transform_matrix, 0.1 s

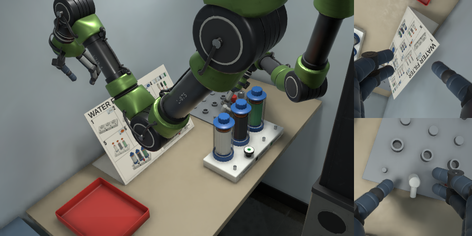R 523 -375 902, 52 0 -85, 35 -91 21, 50, tips 0 -34 146, 12 33 147, -12 32 146. L 611 224 1259, 4 -21 -98, 90 43 -6, 49, tips 0 34 146, 12 -33 146, -12 -32 147. Base. Camera -221 696 1774, 56 -57 -60, -75 -66 -6
right matrix: 0.774 0.354 0.524 0.523 0.414 -0.910 0.003 -0.375 0.478 0.215 -0.852 0.902; gripper: 0.050; thumb: 0.000 -0.034 0.146; index: 0.012 0.033 0.147; middle: -0.012 0.032 0.146
left matrix: -0.432 0.901 0.036 0.611 0.878 0.429 -0.211 0.224 -0.206 -0.059 -0.977 1.259; gripper: 0.049; thumb: 0.000 0.034 0.146; index: 0.012 -0.033 0.146; middle: -0.012 -0.032 0.147
base: 0.000 0.000 0.000

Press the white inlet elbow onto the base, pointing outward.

right matrix: 0.802 0.255 0.540 0.525 0.294 -0.956 0.016 -0.384 0.520 0.146 -0.841 0.883
left matrix: -0.432 0.901 0.036 0.611 0.878 0.429 -0.211 0.225 -0.206 -0.059 -0.977 1.259; gripper: 0.050; index: 0.012 -0.033 0.147; middle: -0.012 -0.033 0.147
